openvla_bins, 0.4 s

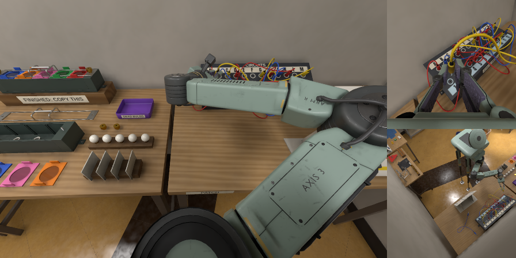R 82 -209 575, 50 -42 76, 76 64 -14, 15. Base. Head -2 47. Camera 1312, 0 -68 -73

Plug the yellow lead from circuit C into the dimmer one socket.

127 128 142 132 129 125 0 128 128 128 128 128
